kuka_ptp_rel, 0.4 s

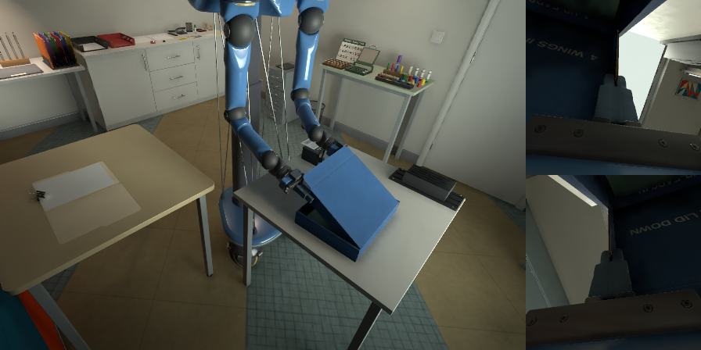R joints 14 -14 99 53 -18 -50, 549 -276 153, 96 2 -28, 1 100 9, 2. L joints -35 -8 94 -70 -40 83, 536 57 153, 96 6 -28, -9 99 -8, 2. Torso joints 713. Base. Camera 965 -986 856, -55 58 -60, 70 71 5

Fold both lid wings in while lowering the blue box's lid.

R: PTP_REL {A1 1.79, A2 0.14, A3 -8.84, A4 45.41, A5 1.74, A6 -48.86}
R: GRIP(0.4)
L: PTP_REL {A1 -0.92, A2 -0.34, A3 -8.21, A4 -19.67, A5 2.33, A6 17.59}
L: GRIP(0.0)
